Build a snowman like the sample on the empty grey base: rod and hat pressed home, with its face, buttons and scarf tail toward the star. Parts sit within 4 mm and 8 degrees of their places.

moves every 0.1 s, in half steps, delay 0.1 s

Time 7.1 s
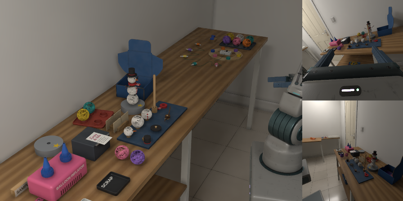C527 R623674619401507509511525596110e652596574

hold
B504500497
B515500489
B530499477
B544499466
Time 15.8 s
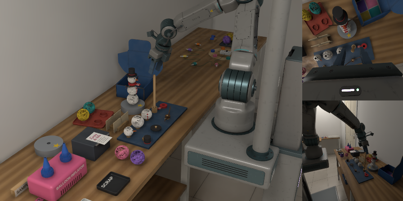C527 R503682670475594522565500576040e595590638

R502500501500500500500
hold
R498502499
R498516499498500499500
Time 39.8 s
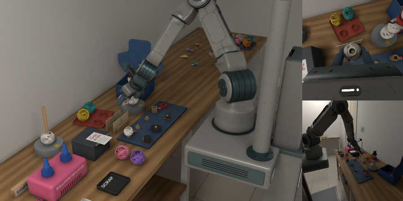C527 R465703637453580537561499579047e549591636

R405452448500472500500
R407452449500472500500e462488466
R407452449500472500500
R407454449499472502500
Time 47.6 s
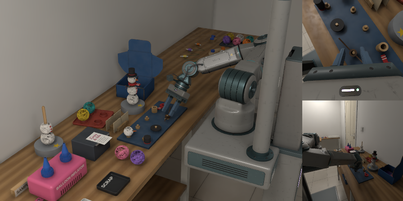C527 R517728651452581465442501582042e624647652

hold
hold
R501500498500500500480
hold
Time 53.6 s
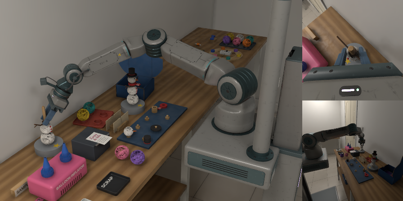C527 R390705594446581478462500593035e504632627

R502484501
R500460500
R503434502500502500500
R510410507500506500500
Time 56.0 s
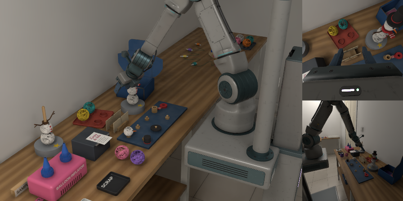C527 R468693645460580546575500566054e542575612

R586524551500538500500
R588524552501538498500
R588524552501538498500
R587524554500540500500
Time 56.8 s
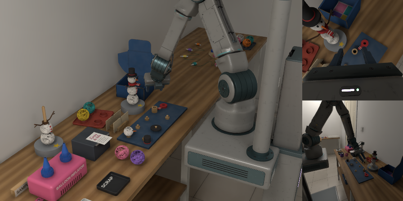C527 R505705668491579560599500515054e549579622

R553572558500528500500e498562570
R533580555500522500500e494574572
R517576544500514500500
R502560530
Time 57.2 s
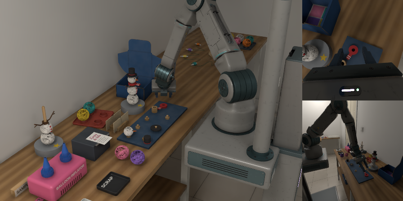C527 R515721680503579561600500496054e548591636

R496536517502502501500
R497514505
hold
hold
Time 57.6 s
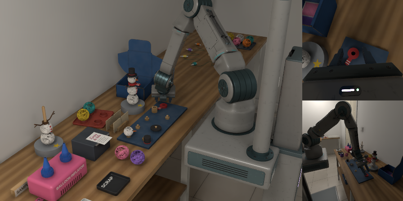C527 R515728683503579561600500494054e546600642

hold
R499514502
R501526503499500497500
R501530503
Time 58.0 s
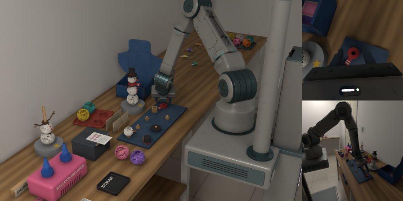C527 R515729683503579561600500495054e546600643

R499524502
R501514498
hold
hold
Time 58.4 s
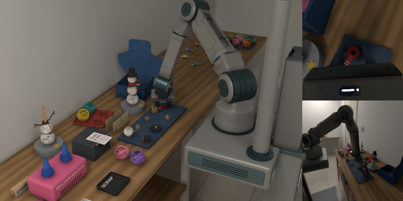C527 R515734683504579561600499495054e544605645

R500500500500500500481
hold
hold
R500500500500500500497
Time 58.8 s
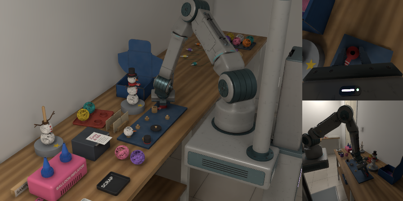C527 R515734683504579561600499495037e544605645

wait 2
R500474500
R498444499
R498414496
R495398497500498500500
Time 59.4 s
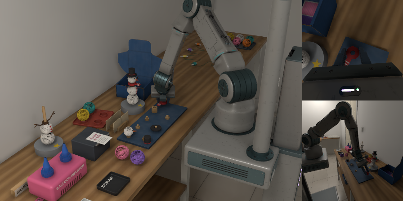C527 R515726683504579561600499494037e545600642

R492390495500496500500
R487390491500494500500
R478392486500492500500
R471394482500488500500e528436423
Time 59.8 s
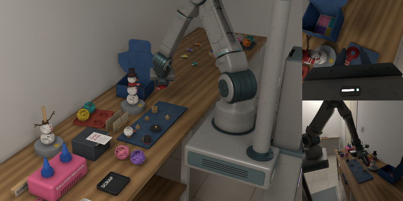C527 R512703682502579561600499498037e550582627

R460398474500484500500e528444427
R450406467500480500500e523454431
R435422458500474500500e515466440
R421440449500470500500e508478455
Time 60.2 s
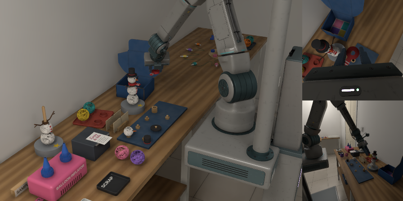C527 R503682676494579561599499511037e556570611

R413462444500466500500
R406482439500462500500
R404496435500460500500
R402502434500462500500
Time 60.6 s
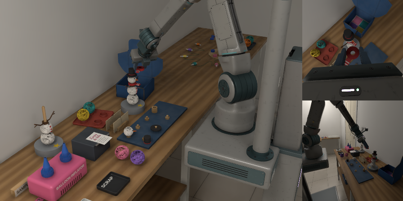C527 R484675663479579557593499536037e555567604

R402504434500462500500
R402504434500460500500
R403504433500460500500
R406502432499462502500e468520520
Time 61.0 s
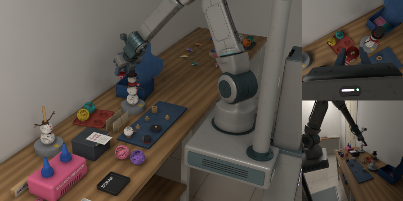C527 R463676649464579549579498561037e549569606

R406502432499462502500e468524524
R405502434500462500500
R403504433500460500500
R404504431499460502500
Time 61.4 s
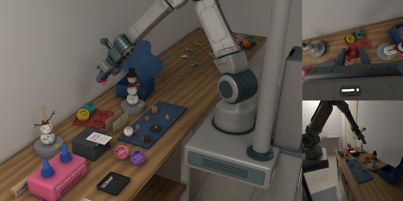C527 R443676635452580537559498581037e542574610

R406504432499462502500
R406502432500462500500
R407502430500460500500
R409502431499460502500
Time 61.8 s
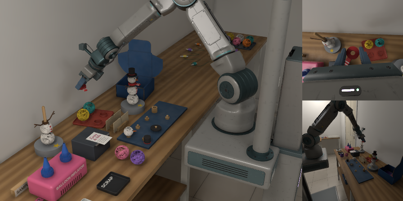C527 R423677620444580521534499594037e531582615

R408502433499462502500
R408504433500462500500
R410504432500462500500
R415502436499464502500
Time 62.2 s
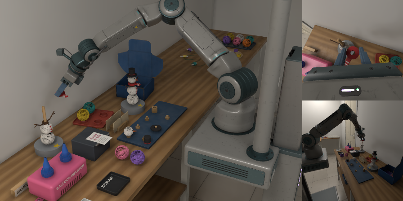C527 R403678605441580504506500600037e520596621

R433502449501470503500
R455502463502480501500
R479500481500490500500
hold
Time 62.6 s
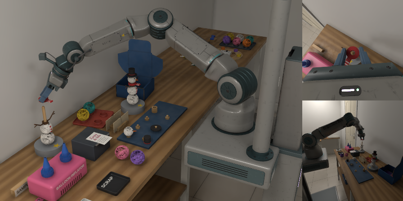C527 R390679595441580492487500599037e509611622

R499500502
hold
R500502500
R500516500
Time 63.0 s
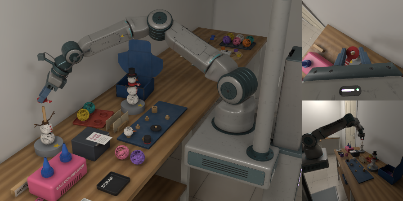C527 R390679595441580491486500599037e508612622

R498532499
R498538499499498502500
R498538499
R502544501
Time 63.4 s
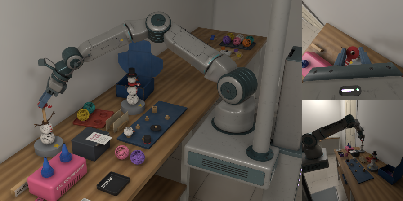C527 R390685595440580491485501599037e507614622

R501554498
R500560500
R499556502
R502544501
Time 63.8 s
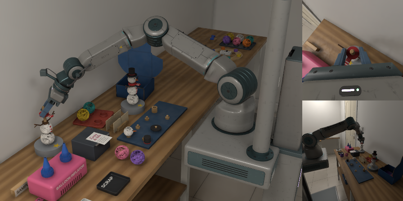C527 R390697595440580491485501599037e505619622

R500528500
R500514500
hold
hold
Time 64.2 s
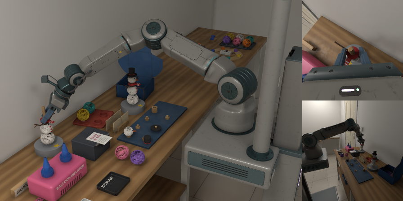C527 R390702595440580491485501599037e503622622

hold
hold
R500500500500500500507
hold
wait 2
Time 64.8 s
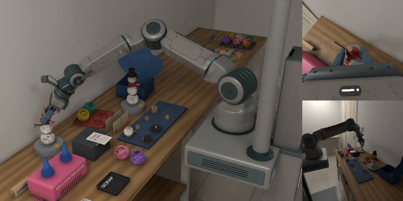C527 R390702595440580491485501599044e503622622

R503496499
R509476501
R521460504500502500512
R555468514
R588492522501504498500
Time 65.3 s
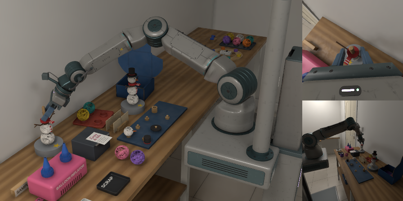C527 R392698595440579491486500599044e506618623

R604512524e560430515
R605524522501502498500e553436506
R604532524500504500500e545440493
R604536524498504499500
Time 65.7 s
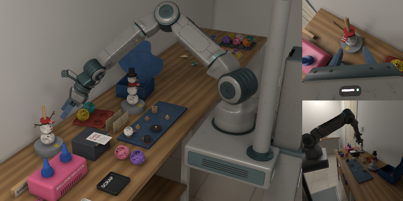C527 R412699600440580493488499599056e517603625

R606540523499504497500
R605540525
R602536526498502499500
R600534522500504500500
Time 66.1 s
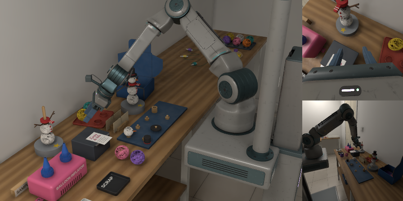C527 R434706606440580495491499600056e529600633

R600536522501504498500
R600536522
R600536522500502500500
R596534521500504500500
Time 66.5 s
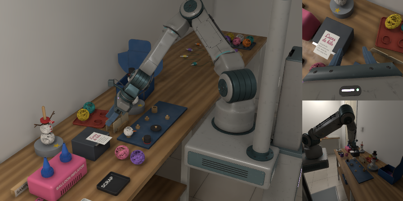C527 R455713610440580497493499600056e545607647

R576528518
R552518512
R526510505
R508504503
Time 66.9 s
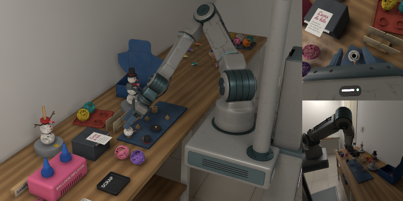C527 R471719614439580498495499600056e560614655

hold
hold
R500526500
R499550502498502499500
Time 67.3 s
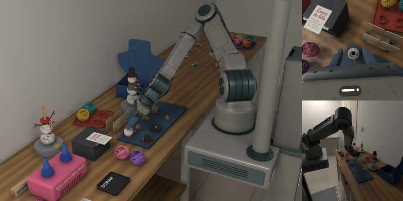C527 R472719614440580498495499600056e561614655

R499556502
R500544500
R501526498
hold
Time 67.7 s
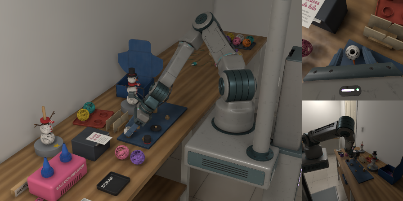C527 R472730615440580498496500600056e559626659

hold
R500498500500500500482
hold
R500500500
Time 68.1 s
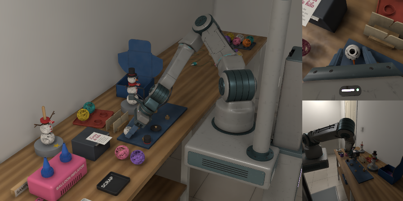C527 R472731615440580498496500600056e559627659

hold
hold
R501500498501500498497
hold
R500500500
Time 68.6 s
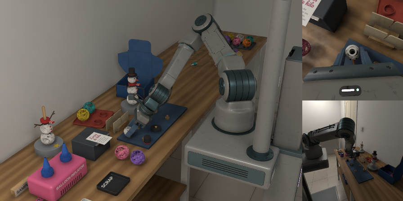C527 R472731614440580498496500600040e559627659

hold
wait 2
R500474500
R494446498
R473424494500506500500
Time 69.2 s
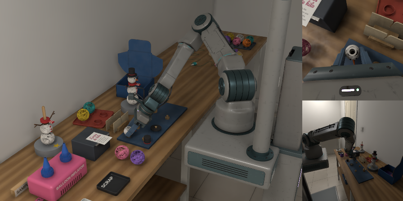C527 R472729615441580498496500600040e558624659

R447416487500512500500
R427418484500516500500
R418426480500518500500
R410434480500520500500e436452444
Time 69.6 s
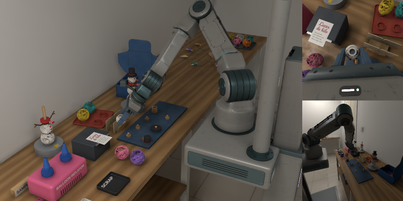C527 R463712613441580502503499600040e552607649

R408436481500522500500e436462444
R408440481500522500500
R407440478499522502500
R406440480500522500500
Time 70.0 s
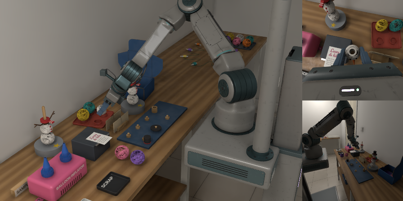C527 R444699608442581511519500598040e538597636

R407440482500522500500
R408442481502522501500e442508458
R406446480502520501500
R403450480500520500500
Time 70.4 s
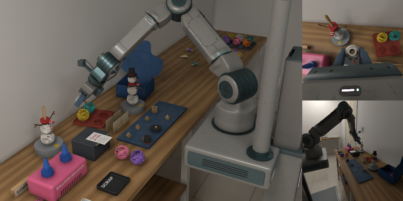C527 R424686604445581521535500594040e525596626

R402456479500520500500
R400468478500518500500
R403480477501516503500
R421496482501510503500
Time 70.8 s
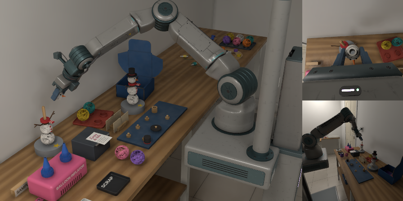C527 R403678599449582528547500588040e510603615

R445508489
R472508496502502501500
hold
hold
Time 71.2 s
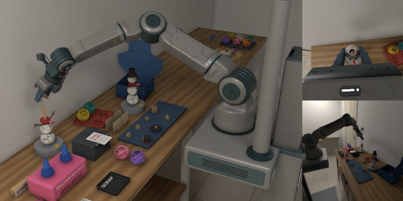C527 R390678596450581530552499586040e500611608

hold
hold
hold
R500520500
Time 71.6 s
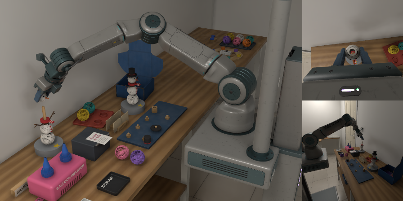C527 R390678596450581531552499585040e500611608

R500540500
R498550499
R498546499
R500556500
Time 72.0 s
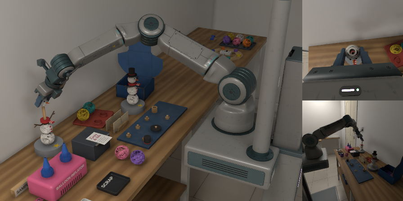C527 R390685597450581531552499585040e499613608

R500564500e487536508
R500556500e490530508
R502538501
R501518498
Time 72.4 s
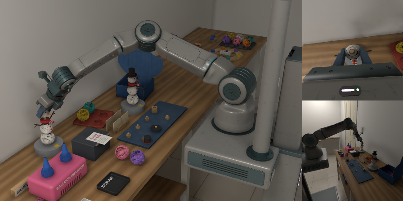C527 R390697596450581531552499585040e496619609

R500506500
hold
R501500503498500499500
hold
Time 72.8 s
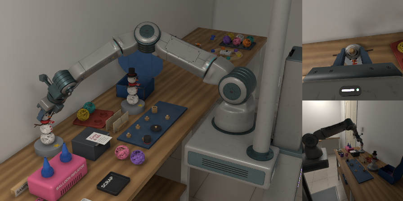C527 R390699596450581531552499585040e496620609

R500500500
R500500500500500500510
hold
hold
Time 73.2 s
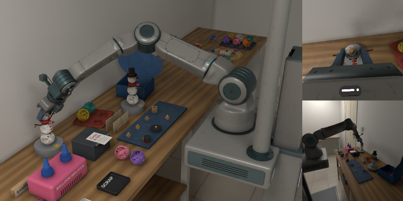C527 R390699596450581530552500585050e496620609

hold
R500494500
R500474500
R504450500
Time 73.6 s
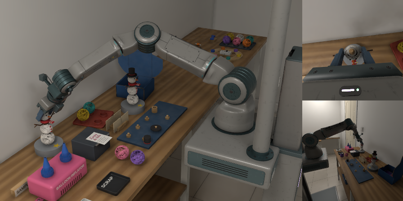C527 R390698596450581530552500585050e496620609

R518428505500498500500
R538424511500494500514
R568450520500490500500
R591488525500488500500
